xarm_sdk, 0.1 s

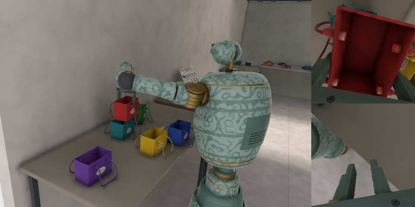R 398 -169 163, 1 16 -99, 100 -10 0, 25. L 504 378 229, 0 -1 -100, -82 -57 1, 90. Base. Camera -738 973 688, 80 -52 -31, -53 -85 6
right.set_servo_cartesian([397.5, -169.2, 162.6, -180.0, -9.4, 84.5])
right.set_gripper_position(197)
left.set_servo_cartesian([503.7, 378.1, 228.9, 179.6, -0.2, -55.3])
left.set_gripper_position(695)
base.move(0.0, 0.0, 0.0)

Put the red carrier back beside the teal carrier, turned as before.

right.set_servo_cartesian([397.7, -169.2, 162.9, -180.0, -9.4, 84.5])
left.set_servo_cartesian([504.4, 444.4, 231.9, 179.8, -0.1, -62.8])
left.set_gripper_position(672)
